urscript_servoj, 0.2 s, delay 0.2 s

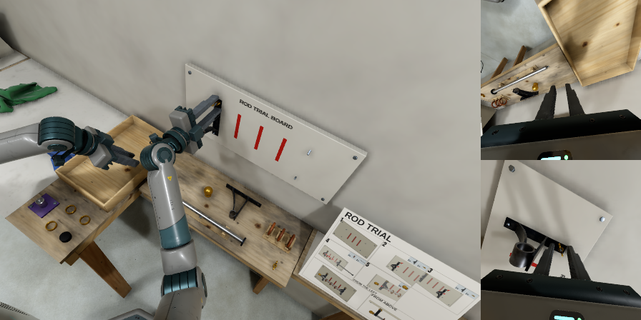R joints 29 -9 -37 98 -52 -60 119, 773 10 380, 99 -14 0, 5 31 95, 34. L joints 31 47 -42 127 42 -78 29, 578 206 196, 51 -28 -81, 48 88 0, 25. Torso joints 909. Base. Camera 180 -244 951, 60 14 -79, 39 -91 14
servoj([0.5137, -0.1584, -0.6387, 1.7083, -0.9122, -1.0542, 2.0745]) # right
rq_move(187) # right
servoj([0.5463, 0.8197, -0.7315, 2.2245, 0.7326, -1.3636, 0.5087]) # left
rq_move(206) # left
set_torso([0.909])
set_base([0.000, 0.000, 0.0000])

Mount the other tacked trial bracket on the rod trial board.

servoj([0.4755, -0.1643, -0.6568, 1.7689, -0.9287, -1.0804, 2.0484]) # right
servoj([0.5462, 0.8201, -0.7313, 2.2253, 0.7328, -1.3639, 0.5092]) # left
set_base([0.000, 0.000, 0.0002])
